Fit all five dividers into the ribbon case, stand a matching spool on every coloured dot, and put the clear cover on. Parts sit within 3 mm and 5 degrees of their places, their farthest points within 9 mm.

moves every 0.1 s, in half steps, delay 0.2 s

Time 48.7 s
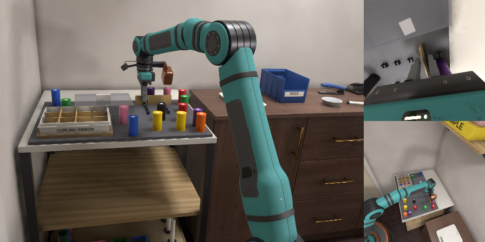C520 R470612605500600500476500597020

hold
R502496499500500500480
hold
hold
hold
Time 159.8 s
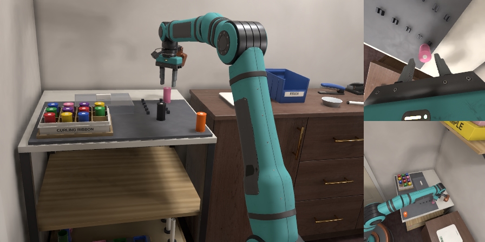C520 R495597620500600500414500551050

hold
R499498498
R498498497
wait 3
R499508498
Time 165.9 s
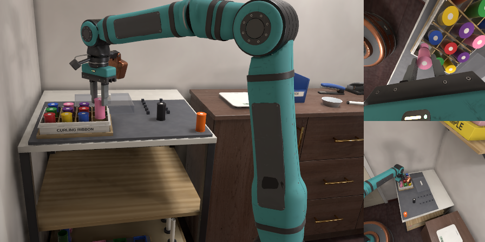C520 R441591523500600500414500551034

R502508499
R502520499499502498500
R502536499
R502544499
R502546499
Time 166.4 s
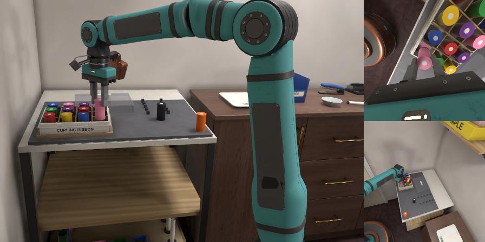C520 R441593523500600500414500552034

R502542499
R502534499
R502524499
R502512499
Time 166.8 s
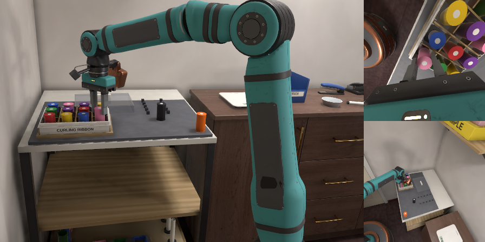C520 R441600523501600500415501552034

hold
hold
hold
R503498501501500502510
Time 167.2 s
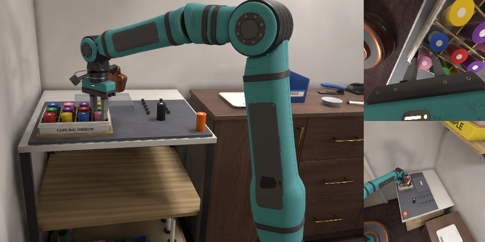C520 R441604523501600500415501552034

hold
hold
hold
R503494498
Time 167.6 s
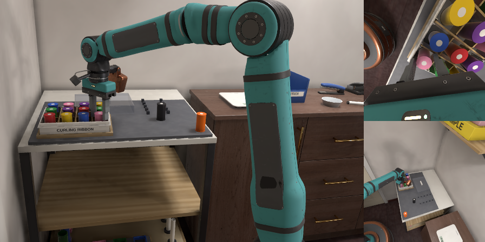C520 R441604523500600500415500552044

R503478498
R502458499
R501432504
R500418514500502500500
R494428548500510500500
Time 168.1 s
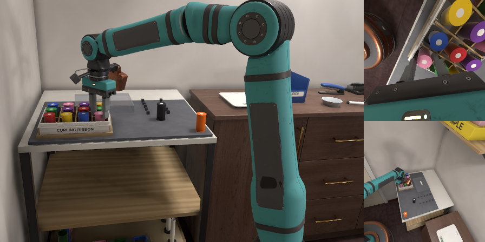C520 R441601523500600500415500552044

R487452584500522500500
R483478609500532500500
R481494617500540500500
R483500616500544500500
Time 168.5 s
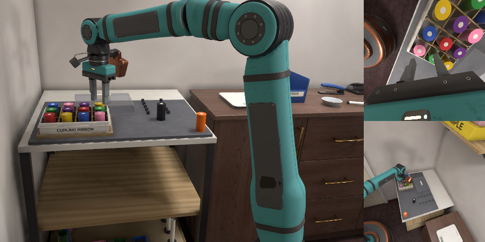C520 R440590529500600500417500556044

R482502615500546500500
R480504616500546500500
R480504616500546500500
R482504615501546502500
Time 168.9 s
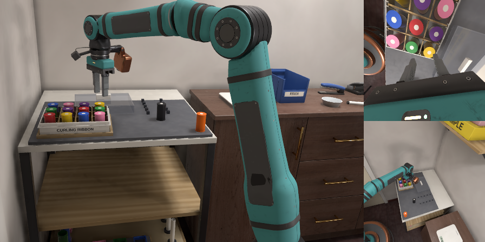C520 R437590549500600500433500574044

R482504615501544502500
R484506611501542502500
R483510606502536499500
R486518589502526499500
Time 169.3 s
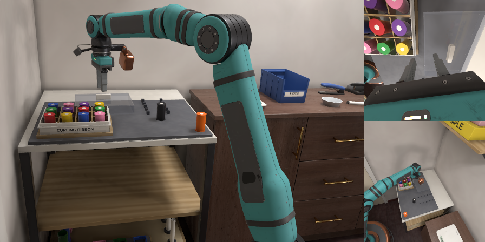C520 R434591568500600500455500589044

R488524571500516500500
R495526545
R498524526
R500516510
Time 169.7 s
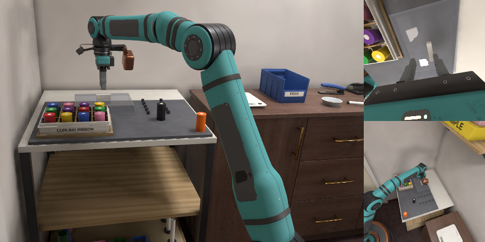C520 R431594584500600500471500596044

hold
hold
hold
hold
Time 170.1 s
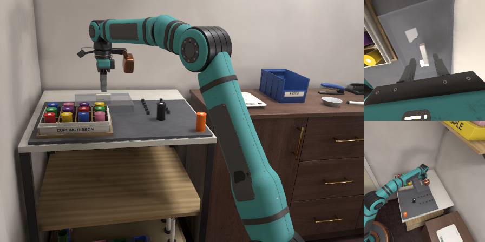C520 R430597587500600500472500596044

R502510499502500499488
R502524499
R502538499
R502542499501498502500
R503536498
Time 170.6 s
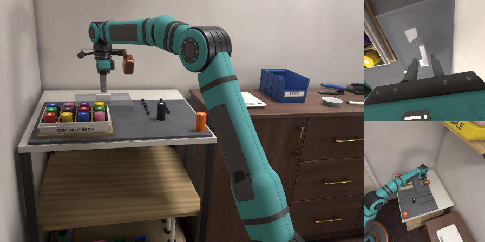C520 R430599587500600500472500596032

R503528498
R503514498500500500500
hold
hold
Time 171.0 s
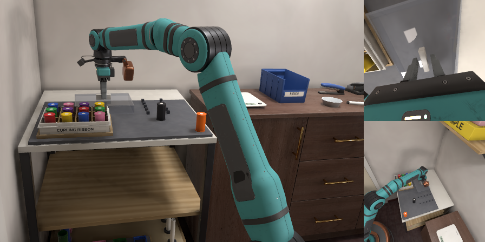C520 R430605587500600500471500596032

hold
R503498501500500500468
hold
hold
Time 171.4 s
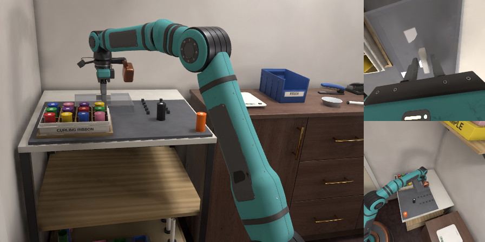C520 R430607587500600500471500596032

R502496499
R502494499
R502476499
R502454499
R501424494
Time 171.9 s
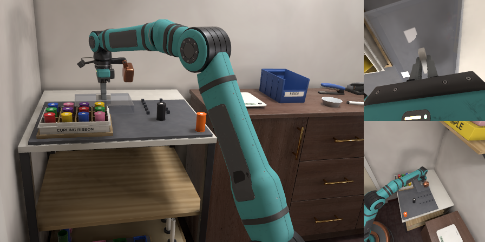C520 R430607587500600500471500596013

R500402486
R496398455
R487406421500502500500
R483426390500504500500
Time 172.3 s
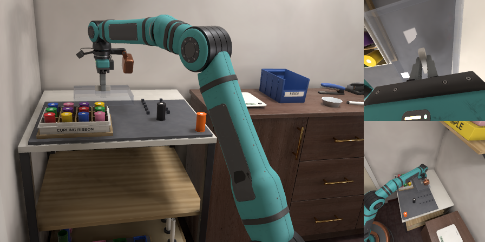C520 R430595586500600500471500596013

R479446374
R478466365498504501500
R475478362
R477486361498504501500
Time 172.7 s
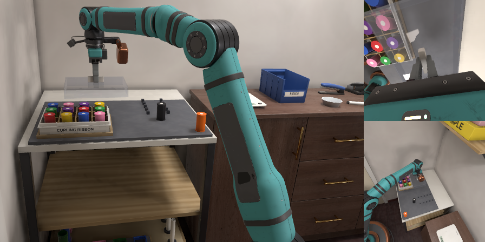C520 R426584568501600501473499596013

R477488361
R479498367
R481508380498502501500
R487530414
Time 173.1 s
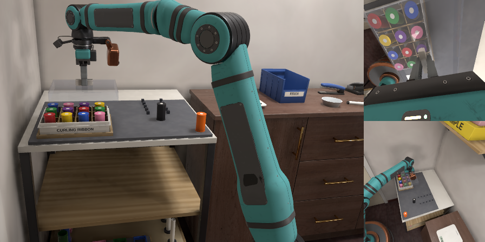C520 R421582545500600501475500597013

R494546448
R499550477
R502540492500500500500
hold
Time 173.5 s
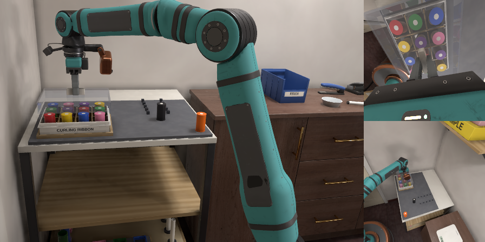C520 R419588532500600500476500597013

hold
R502500499
hold
hold
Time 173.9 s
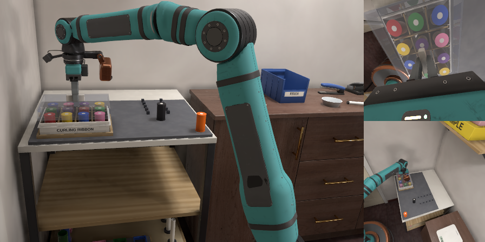C520 R419592531500600500476500597013

hold
R502500499
R502504499
R502510499
R502514499
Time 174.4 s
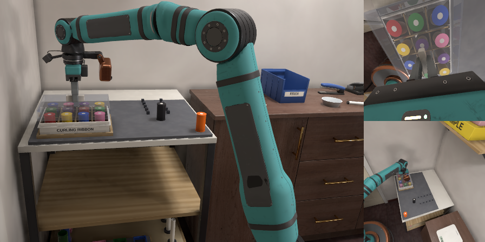C520 R419592531500600500476500597013

R503514498
R503512498
hold
hold
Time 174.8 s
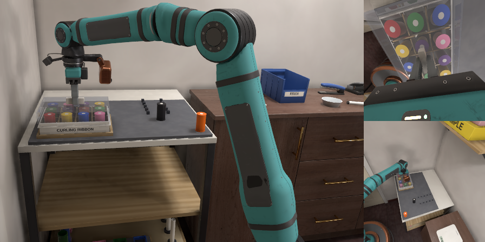C520 R418595531500600500476500597013

hold
R502508499
R502516499
R502522499
R502526499
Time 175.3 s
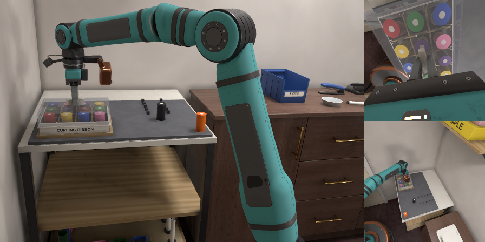C520 R419596531500600500476500597013

R502524499
R502526499
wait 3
R502516499
R502506499
R502500499
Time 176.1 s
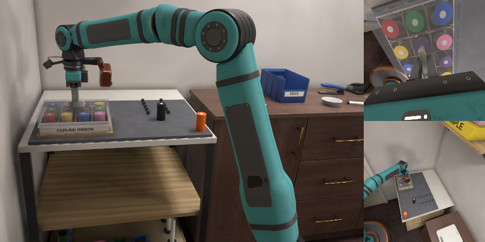C520 R419597531500600500476500597013

R502494499
R502492499
hold
hold
R502492499500500500527
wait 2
R503498501
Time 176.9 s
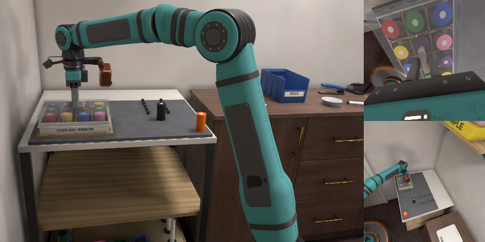C520 R418597531500600500476500597034

R503496501
R503480501
R504458499
R513434501
R522416504
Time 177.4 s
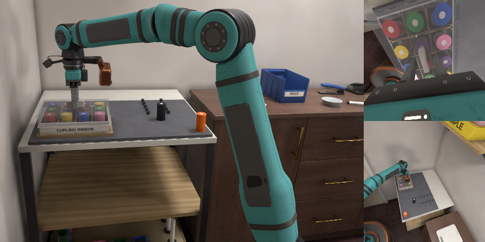C520 R418596531500600500476500597040

R547408512
R568410518
R585424522
R588440522
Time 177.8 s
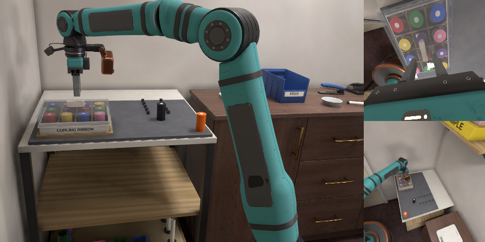C520 R421584532500600500476500597040

R581458519
R567470517
R544482511
R523490506
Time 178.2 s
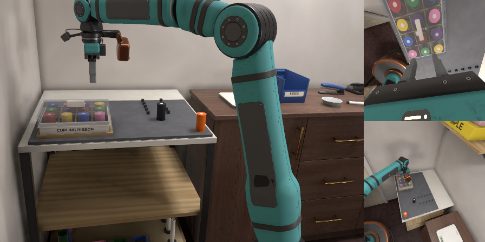C520 R435574535500600500476500597040

hold
hold
hold
hold
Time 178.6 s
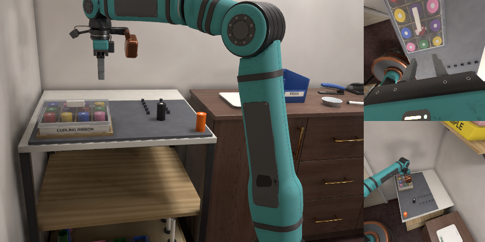C520 R440572537500600500476500597040

hold
hold
hold
hold
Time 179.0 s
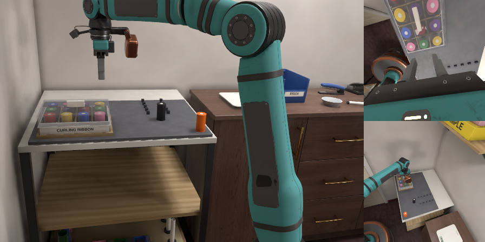C520 R440572537500600500476500597040

hold
hold
hold
hold
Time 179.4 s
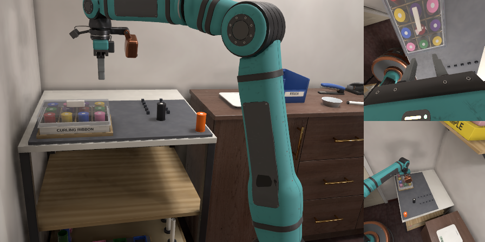C520 R440572537500600500476500597040

done
